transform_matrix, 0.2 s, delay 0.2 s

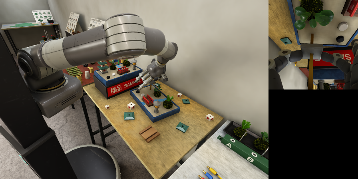R 563 -251 103, 22 39 -90, -86 51 1, 41, tips 0 -37 159, 30 100 175, 0 28 160, -30 95 176. Base. Camera -175 -585 581, 70 44 -56, 54 -84 0
matrix: -0.463 -0.859 0.220 0.563 -0.767 0.512 0.387 -0.251 -0.445 0.010 -0.896 0.103; gripper: 0.041; thumb: 0.000 -0.037 0.159; index: 0.030 0.100 0.175; middle: 0.000 0.028 0.160; ring: -0.030 0.095 0.176
base: 0.000 0.000 0.000

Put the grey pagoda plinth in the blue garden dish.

matrix: -0.449 -0.859 0.245 0.563 -0.745 0.512 0.429 -0.251 -0.494 0.010 -0.870 0.084; gripper: 0.026; thumb: 0.000 -0.032 0.158; middle: 0.000 0.019 0.156; ring: -0.030 0.094 0.176
